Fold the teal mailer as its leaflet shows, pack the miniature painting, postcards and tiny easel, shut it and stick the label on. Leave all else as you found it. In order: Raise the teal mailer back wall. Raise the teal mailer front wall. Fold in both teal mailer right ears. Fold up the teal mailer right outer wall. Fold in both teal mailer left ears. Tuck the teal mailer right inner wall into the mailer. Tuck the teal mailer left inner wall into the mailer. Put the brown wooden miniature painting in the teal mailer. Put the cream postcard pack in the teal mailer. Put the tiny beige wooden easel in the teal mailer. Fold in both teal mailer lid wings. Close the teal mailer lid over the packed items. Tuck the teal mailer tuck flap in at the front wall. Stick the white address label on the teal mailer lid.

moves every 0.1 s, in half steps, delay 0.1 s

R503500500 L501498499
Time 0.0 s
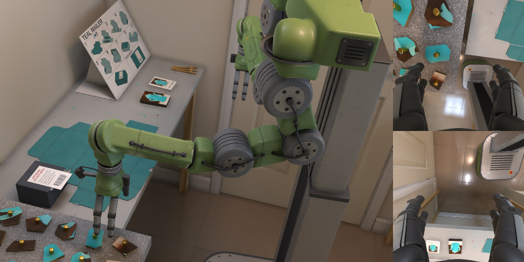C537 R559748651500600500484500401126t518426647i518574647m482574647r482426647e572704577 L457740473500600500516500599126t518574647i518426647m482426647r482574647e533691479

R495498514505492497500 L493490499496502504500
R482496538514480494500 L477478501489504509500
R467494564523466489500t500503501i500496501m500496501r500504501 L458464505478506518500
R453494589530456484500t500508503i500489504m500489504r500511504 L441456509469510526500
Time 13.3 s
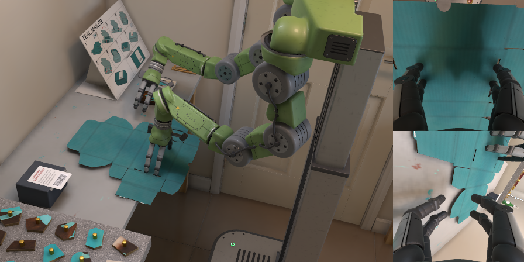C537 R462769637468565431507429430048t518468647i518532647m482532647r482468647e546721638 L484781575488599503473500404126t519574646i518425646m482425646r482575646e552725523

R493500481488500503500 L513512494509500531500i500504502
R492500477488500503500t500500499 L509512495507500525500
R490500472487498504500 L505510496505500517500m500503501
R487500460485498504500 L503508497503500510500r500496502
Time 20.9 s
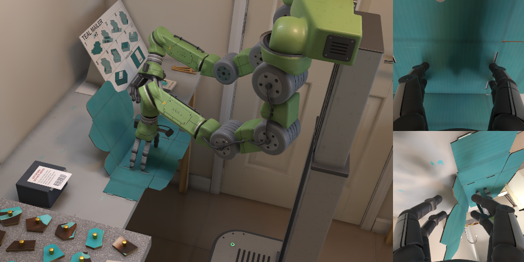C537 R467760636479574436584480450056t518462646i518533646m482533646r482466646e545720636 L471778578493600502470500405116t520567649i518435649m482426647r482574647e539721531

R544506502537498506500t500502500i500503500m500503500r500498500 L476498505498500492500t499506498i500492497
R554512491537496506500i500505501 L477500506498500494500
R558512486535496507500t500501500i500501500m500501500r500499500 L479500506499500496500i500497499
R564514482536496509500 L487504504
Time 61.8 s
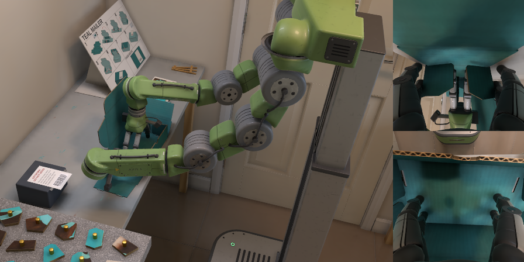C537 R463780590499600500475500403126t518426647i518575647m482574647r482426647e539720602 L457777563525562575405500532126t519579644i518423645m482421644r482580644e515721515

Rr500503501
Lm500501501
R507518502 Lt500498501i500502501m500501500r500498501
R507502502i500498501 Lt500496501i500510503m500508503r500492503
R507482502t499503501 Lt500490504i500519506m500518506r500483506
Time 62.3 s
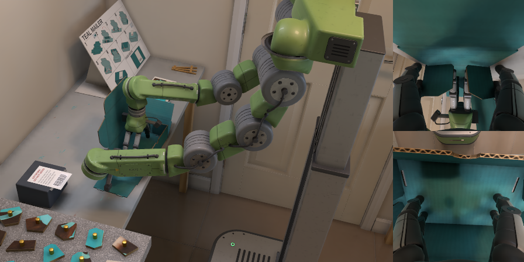C537 R463780590500600500475500403126t518426647i518575647m482574647r482426647e539719602 L456777563525562575405500532126t519577645i518423645m482420644r482579644e515721515

R507454502501500502500t500502500i500498500m500498500r500502500 Lt500485505i500527507m500527508r500473508
R505430503499502504500t501501499i500497499m500498499r500501499 Lt500487504i500526506m500526507r500474507
R508420506498506509500t501503499i500496499m500496499r500503499 L506502500500500500500t500507498i500492497m500497500r500503500
R508418512497512513500i500496499m500496499r500503499 Lt500512496i500486495m500496499r500503499
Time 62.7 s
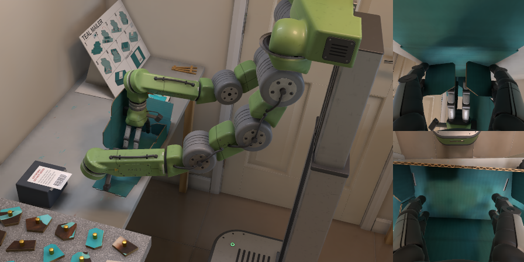C537 R464772590498600500475500403126t518429647i518572647m482571647r482429647e541719602 L456777563525562575405500532114t518566649i518436650m482428647r482573646e516721515

R510424522494512516500t500504500i500495500m500495500r500504500 Lt501513496i500483494m500496499r500503500
R516432535493510519500t500506500i500495500m500495500r500505500 Lt500506497i500487494
R525444561490508517500t500503500i500495500m500494500r500505500 Lt500499500i500497499r500498501
R532450585488506518500t500504500i500495500m500495500r500505500 Li500503501r500495502
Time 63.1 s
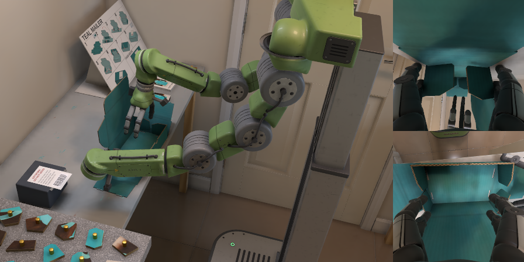C537 R465755595486599497467492406115t519434647i518566647m482565646r482434647e547719605 L456777563526561575405500532126t519579645i518421644m482422645r482581644e516721515

R535456596486504516500t500507500i500495500m500495500r500504500e543516542 Lm500502501r500493502
R536464600485504514500t500509500i500495500m500495500r500506500e538514541 L502498501i500504501m500503501r500493502
R536470598485504514500t500508499i500495500m500495500e538510539 Lm500504501r500493502
R532478593484502517500t500507500i500493500m500493500r500506500e534508534 Lm500505502
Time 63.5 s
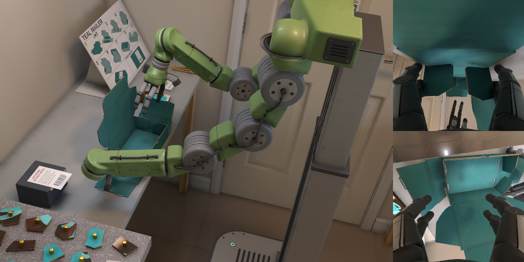C537 R472745614473595488466478409101t519443647i518559647m482559646r482440647e557722614 L456777563526561575405500532126t518576645i518424645m482421644r482578644e516721515

R525490574486500516500t500506500i500490500r500510500e528512527 Lm500506502r500494502
R516504556487500514500t500505500i500493500m500493500r500507500e517516522 Lm500507503r500494503e498500501
R506518552487498512500t500505500i500495500m500494500r500510500
R501526556489498511500t500505500i500493500m500492500r500506500 Lm500507503r500494503
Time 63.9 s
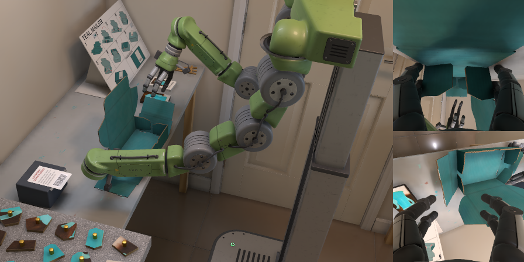C537 R477743631461589477469464412084t519451647i518550647m482552646r482450647e564724620 L456777563526562575405500532126t518576646i518424645m482422644r482577645e516721515

R499528554491498511500t500506500i500489500m500489500r500510500 Lm500507503r500493503
R500528546490498509500t500506500i500493500m500493500r500506500 Lm500508503
R503526534488500508500t500507500i500495500m500495500r500505500 Lr500493503
R510526528488502508500t500507500i500493500m500493500r500507500 Lm500508503
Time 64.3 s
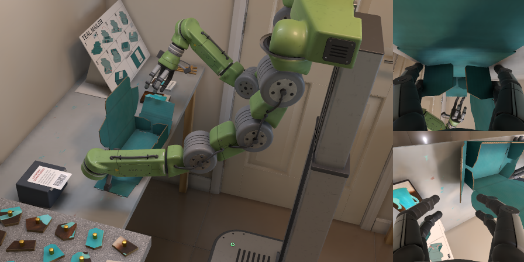C537 R476749642455584469474454415068t519457647i518541647m482542646r482459647e565727624 L456777563526561575405500532126t518576646i518424645m482422645r482577645e516721515

R514530527485506506500t500510500i500495500m500495500r500505500 Lm500508503r500493503
R513538525484508502500t500505500i500495500m500495500r500505500
R508544514484506502500t500504500i500495500m500495500r500505500
R504550501486504502500i500495500m500495500 Lm500508503
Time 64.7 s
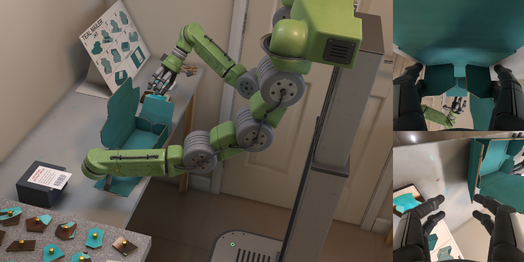C537 R478756648451578461473444422053t519467647i518536647m482536646r482464647e567729627 L456777563525561575405500532126t518576646i518424645m482424645r482576646e516721515

R500548494488502501500t500504499i500496499r500505499
R500538492490502503500t500510497i500487497m500487497r500513497 Lm500508504
R500520494t500501500i500499500m500499500r500501500
Rt500497501i500502501
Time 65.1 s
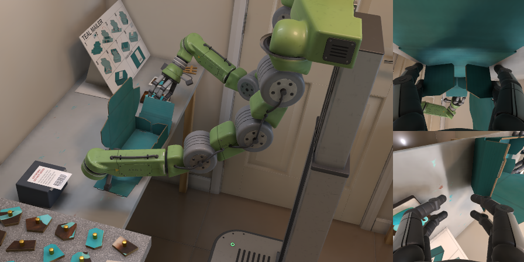C537 R478766647449573454472436428042t519472646i518529646m482530646r482471646e569731627 L456777563525561575405500532126t518576646i518424645m482424645r482576646e516721515

hold
R502500499
R501498498500498500500m500500501e496486501 Lm500509503e494486500
R493490483499492498500
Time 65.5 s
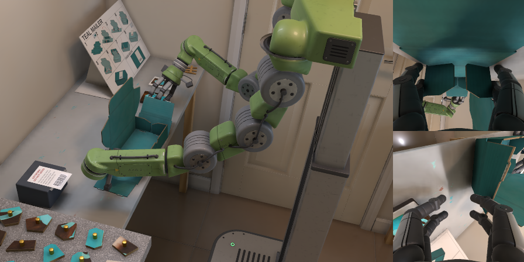C537 R478766647449573454472436429046t519469647i518531647m482531646r482470647e569731626 L456777563526561575405500533126t518576646i518424645m482424646r482576646e516721515

R486480464498484499500t500501500i500499500m500499500r500501500
R479476448498478499500 Lm500507502
R476470442496476499500t500498500i500503500m500503500r500497500 Lm500506502
R477478448495480497500t500497500
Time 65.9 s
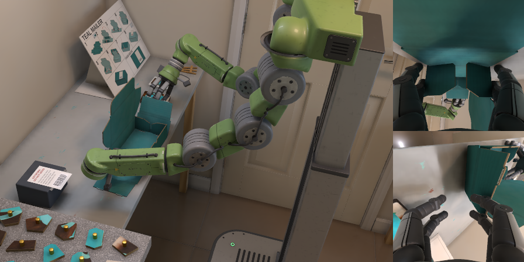C537 R474762638456572447481435427045t519470647i518530647m482530647r482470647e564727627 L456777563526561575405500532126t518576646i518424645m482426646r482576646e515719515

R482490459497486497500t500498500i500503500m500502500r500497500
R485496463497490497500t500496500i500504500m500504500r500496500 Lm500505501
R488498464496496495500i500504500 Lm500504501
R491498461497506488500i500504500
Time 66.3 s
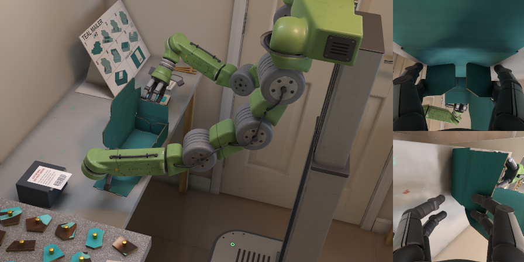C537 R471761630463572441486433427050t519467647i518533647m482533647r482467647e560726627 L456777563526561575405500532126t518576646i518424645m482426646r482576646e515720515

R492498457498512484500
R492500457503512487500i500503500 Lm500503502
R491504461506508492500
R490508465511502495500i500506501
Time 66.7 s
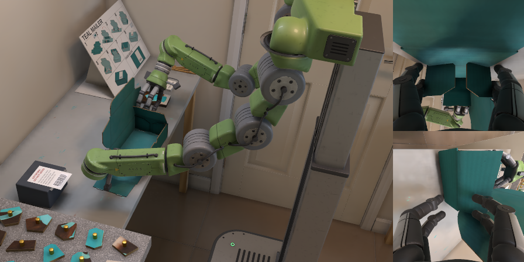C537 R469761621466575443476435428053t519464647i518533646m482536647r482464647e559725624 L456777563525561575405500532126t518576646i518424645m482426646r482575646e515720515

R492510471515500494500i500507501r500499500 Lr500494502
R494512479517500495500i500507501
R495514483522500496500i500505501r500500501
R498514486525500493500r500501500
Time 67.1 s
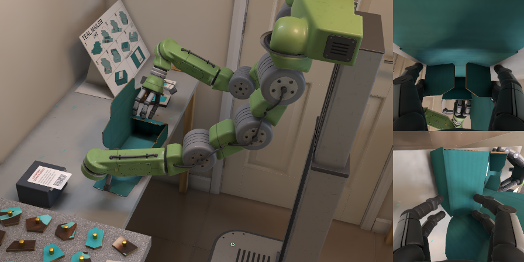C537 R467763615469582451472443422057t519464647i518537646m482536647r482464646e558725621 L456777563526561575405500532126t518576646i518424645m482425646r482575646e515719515

R499514490531500491500t500501500i500499501m500499500 Lm500504501
R500512492535500490500t500503499i500496499m500495499r500504499 Lr500495501
R500514492534500488500t500507499i500489498m500489498r500510498
R500516492534500488500t500513497i500481496m500482496r500517496 Lr500496501
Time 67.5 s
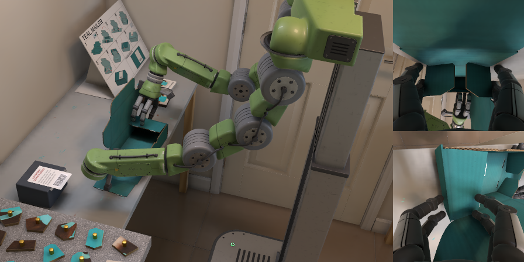C537 R466766613475592470470463412057t519465646i518538647m482535647r482465646e556725617 L456777563526561575405500532126t518576646i518424645m482425646r482575646e515719515

R500518494532500489500t500511498i500482497m500485497r500515497 Lr500497502
R501518496525500491500t500497501i500499501m500507501r500495501
R501522496521500492500t500495502i500503502m500511503r500493503
R501524496515500496500t500494502i500505503m500512503r500492503
